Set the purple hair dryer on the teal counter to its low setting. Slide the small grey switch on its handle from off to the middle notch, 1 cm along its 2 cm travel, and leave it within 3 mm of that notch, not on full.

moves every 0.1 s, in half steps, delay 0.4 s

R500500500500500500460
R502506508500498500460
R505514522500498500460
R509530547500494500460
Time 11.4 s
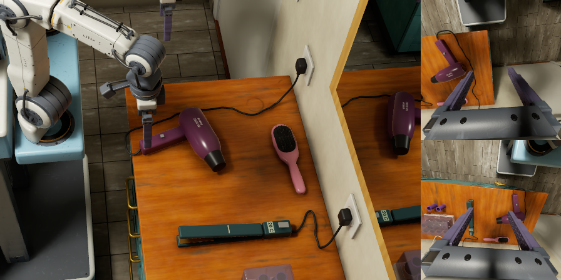C556 R488833480500600500484500599080e422766510 L496857583500600500484500599080e428768596

R516548571500490500500
R521564589500488500500
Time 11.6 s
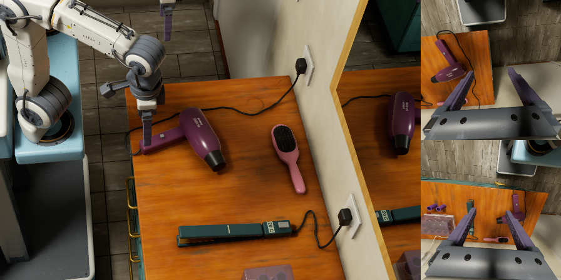C556 R488833480500600500484500599040e422766510 L496857583500600500484500599080e428768596

R522574597500486500500
R522580597500486500500
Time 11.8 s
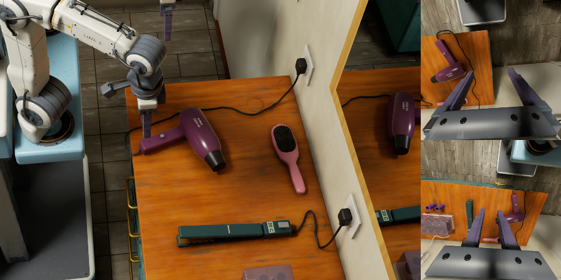C556 R489835483500600500483500599000e421766510 L496857583500600500484500599080e428768596

R520586595502486500500
R519590591502486498500
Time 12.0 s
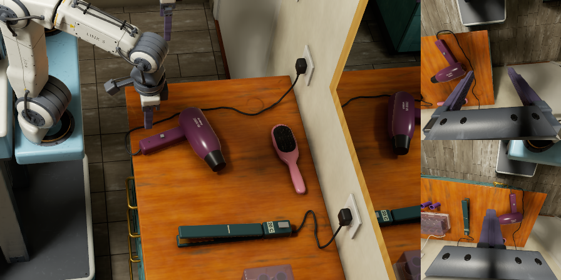C556 R491840489500600500479500598000e421766509 L496857583500600500484500599080e428768596

R519594587502486498500
R517598581502486498500
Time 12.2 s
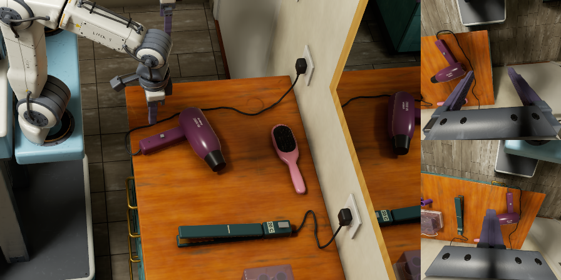C556 R493846497500600499476501597000e422766509 L496857583500600500484500599080e428768596

R518604575502486500500
R516608569502486500500
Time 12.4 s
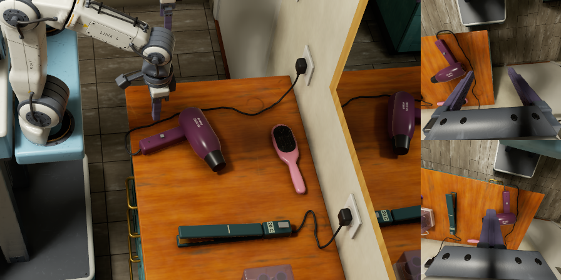C556 R494853505499600499472500596000e425766508 L496857583500600500484500599080e428768596

R514612563500486500500
R511608555500488498500
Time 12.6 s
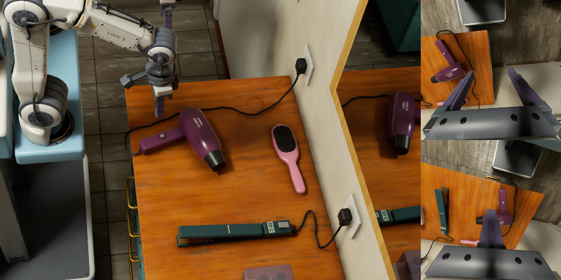C556 R496861511500600499468500595000e430766508 L496857583500600500484500599080e428768596

R507602545500488498500
R506584532502490498500
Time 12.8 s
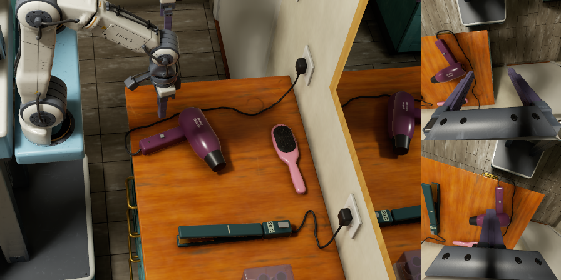C556 R497870517500600500464500593000e436767510 L496857583500600500484500599080e428768596

R505562522
R503538514502496500500
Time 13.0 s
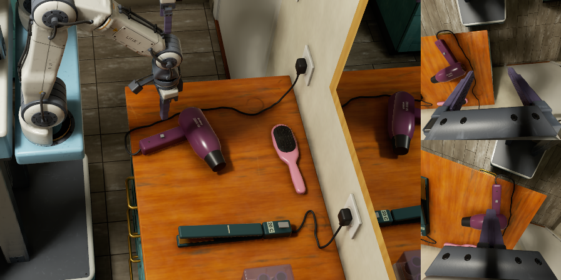C556 R499879522500600499461500592000e443768512 L496857583500600500484500599080e428768596

hold
R500508502
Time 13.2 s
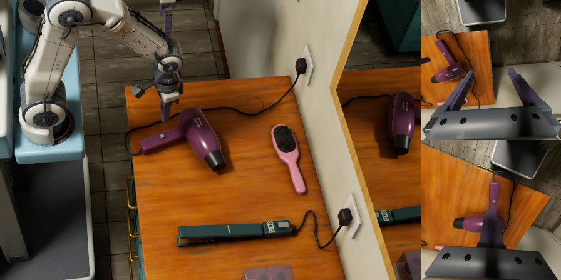C556 R499887525500600499458501591000e449770514 L496857583500600500484500599080e428768596

hold
hold
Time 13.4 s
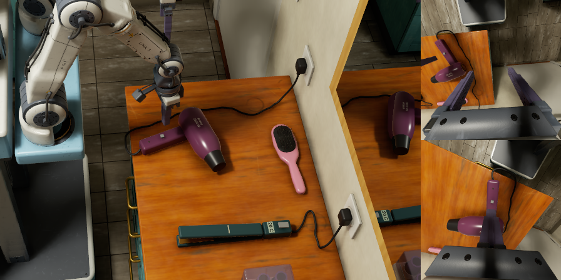C556 R499890526500600500457500590000e453771515 L496857583500600500484500599080e428768596

hold
R492526498
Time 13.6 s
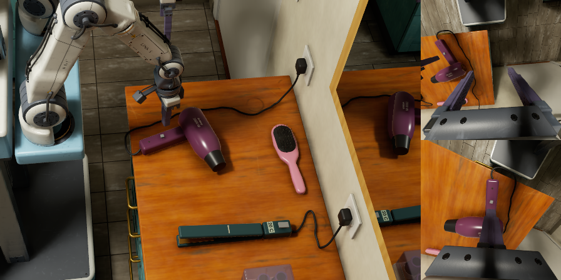C556 R500891527500600500457500590000e453772515 L496857583500600500484500599080e428768596

R484552495
R484566495
R490564495
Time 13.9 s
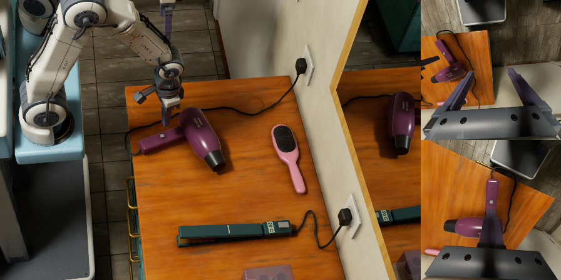C556 R499892527500600500457500590000e454772515 L496857583500600500484500599080e428768596

R496550498
R498540500
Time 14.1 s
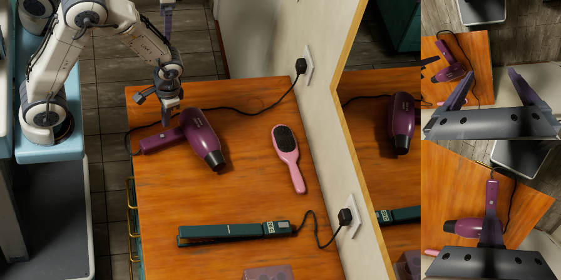C556 R499895526500600500456500590000e456772516 L496857583500600500484500599080e428768596

R500526500
R500516500
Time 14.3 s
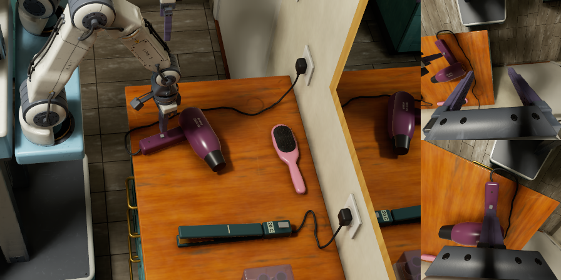C556 R498900526500600500456500590000e460774517 L496857583500600500484500599080e428768596

R502510502
R504510502
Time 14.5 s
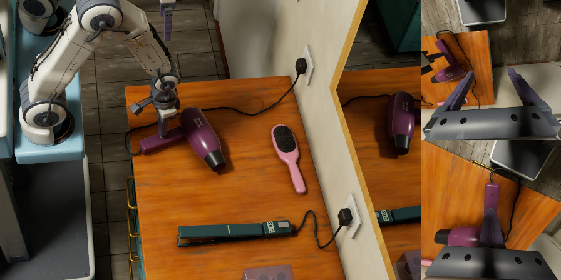C556 R497904526500600500457500590000e463776517 L496857583500600500484500599080e428768596

R508510504
R510510505
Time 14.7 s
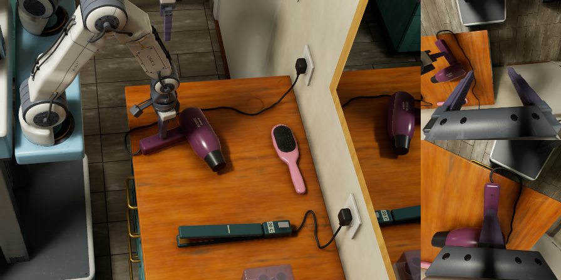C556 R497905526500600500457500590000e464776518 L496857583500600500484500599080e428768596

R508510504
R508508504
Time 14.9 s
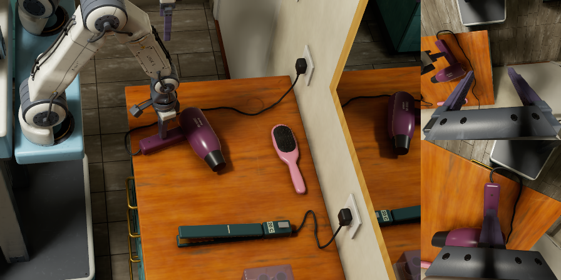C556 R498905526500600500457500590000e464777518 L496857583500600500484500599080e428768596

hold
hold
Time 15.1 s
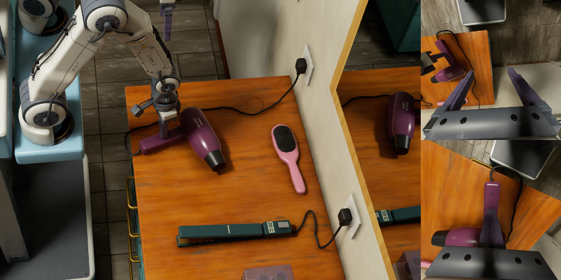C556 R499905527500600500457500590000e464777518 L496857583500600500484500599080e428768596

hold
hold
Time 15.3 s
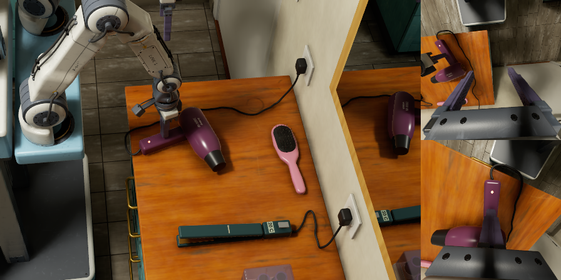C556 R499905527500600500457500590000e465777518 L496857583500600500484500599080e428768596

R500500500
R498486500500500500540
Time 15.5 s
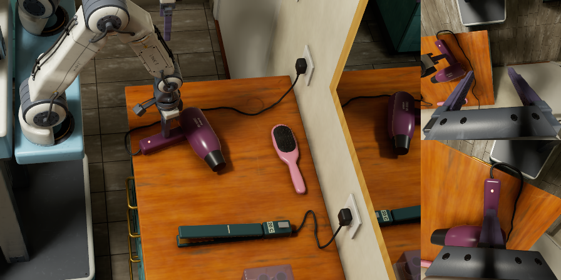C556 R500905527500600500457500590000e465777518 L496857583500600500484500599080e428768596

R496460500500500500540
R494430498500500500540
R482402495500500500540
R468384492500500500540
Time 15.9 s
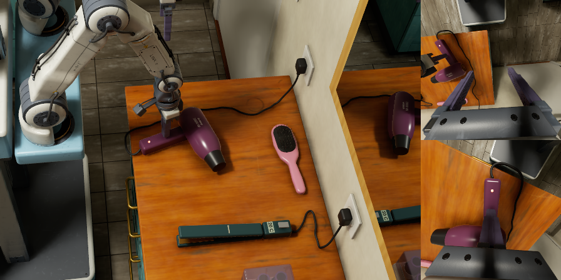C556 R500905527500600500457500590000e465777518 L496857583500600500484500599080e428768596

R445378487
R431386482
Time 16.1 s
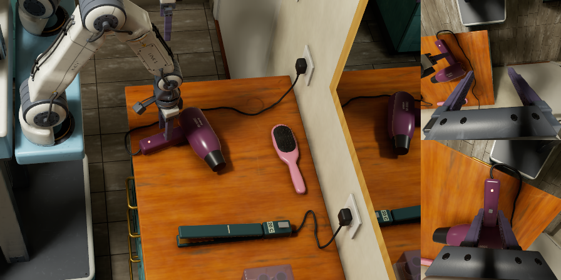C556 R499900527500600500457500590040e460775517 L496857583500600500484500599080e428768596

R431412482
R445442485
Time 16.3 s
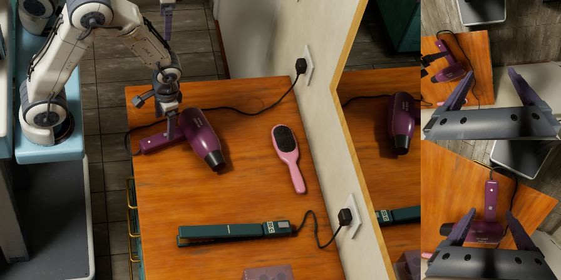C556 R497891527500600500457500590080e452771515 L496857583500600500484500599080e428768596

R467468490
R482486495
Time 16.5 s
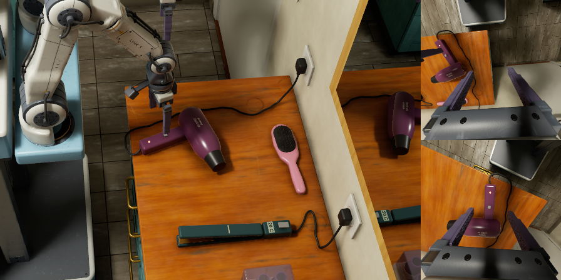C556 R492881525501600500457500590080e440768512 L496857583500600500484500599080e428768596

hold
hold
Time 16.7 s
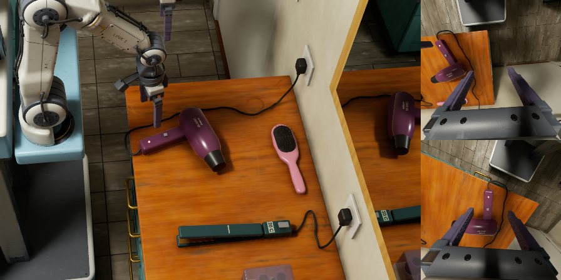C556 R487875524501600500457500590080e431766510 L496857583500600500484500599080e428768596

hold
hold
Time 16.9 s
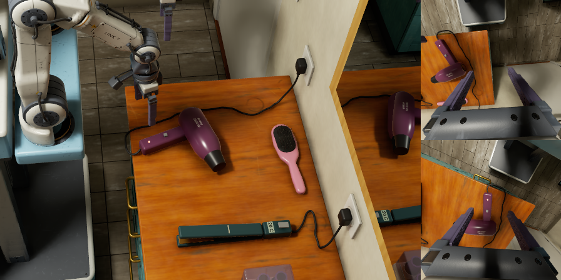C556 R485874523500600500457500590080e428766509 L496857583500600500484500599080e428768596

hold
hold
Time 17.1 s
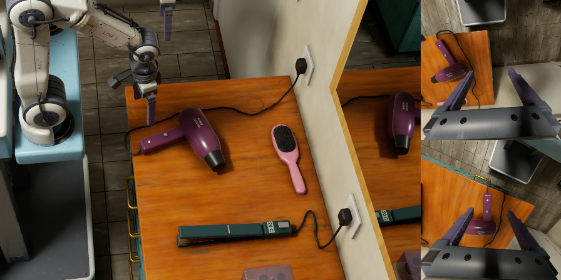C556 R485874523500600500457500590080e427766509 L496857583500600500484500599080e428768596

hold
hold
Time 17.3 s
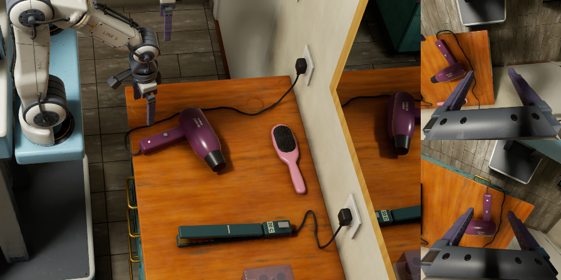C556 R485874523500600500457500590080e427766509 L496857583500600500484500599080e428768596

hold
hold
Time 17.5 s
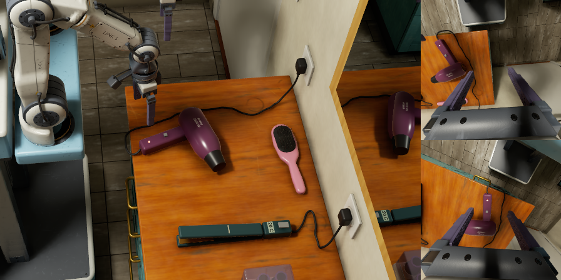C556 R485874523500600500457500590080e428766509 L496857583500600500484500599080e428768596

hold
hold
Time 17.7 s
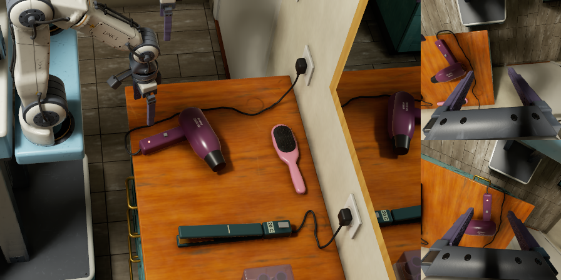C556 R485874523500600500457500590080e428766509 L496857583500600500484500599080e428768596

done
